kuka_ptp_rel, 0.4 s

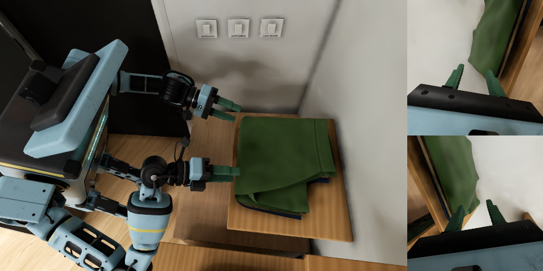R joints 94 27 -46 117 20 -87 -38, 622 -120 1172, 95 14 -29, 30 -1 95, 50. L joints 89 17 -39 116 15 -89 -48, 617 85 1172, 94 -20 -29, -30 1 -96, 51. Torso joints 409. Base. Camera 639 -375 1817, -15 50 -86, 99 11 -10

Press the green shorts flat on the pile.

R: PTP_REL {A1 4.16, A2 -5.42, A3 -0.42, A4 -12.08, A5 3.17, A6 1.73, A7 -2.70}
L: PTP_REL {A1 5.31, A2 -5.71, A3 -0.67, A4 -14.25, A5 2.52, A6 2.93, A7 -1.98}
